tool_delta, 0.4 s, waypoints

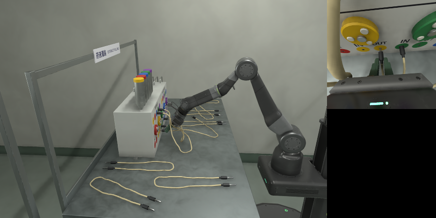R -6 620 1265, -62 78 8, 13 0 99, 13. Base. Camera 686, -2 36 93, 100 5 0

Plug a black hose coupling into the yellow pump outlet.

R517501512500505500487 B500500500
